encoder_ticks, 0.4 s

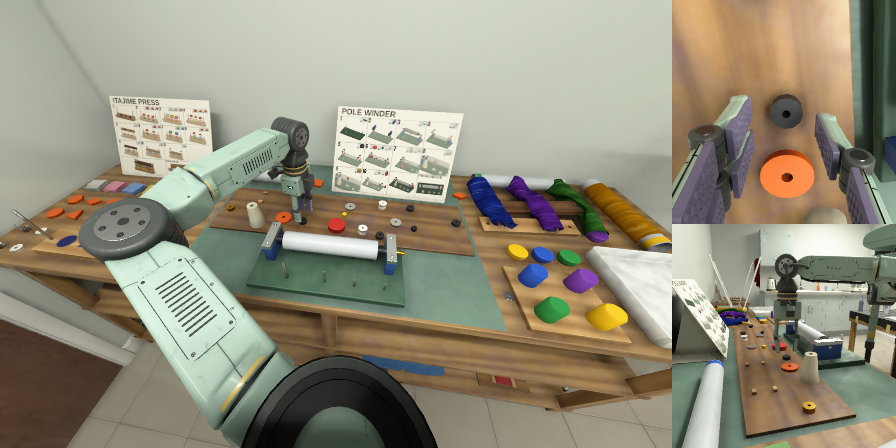R joints -59 101 89 90 78 91 -105, 762 128 59, 0 0 -100, -96 28 0, 44. Torso joints 619. Base. Head 2 45. Camera 237 3 531, 71 2 -71, 3 -100 0
1374,3201,3056,3072,2940,3088,854,44,619,0,0,2048,2069,2560

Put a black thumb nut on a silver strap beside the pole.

1372,3192,3066,3080,2950,3076,851,44,619,0,0,2048,2068,2560
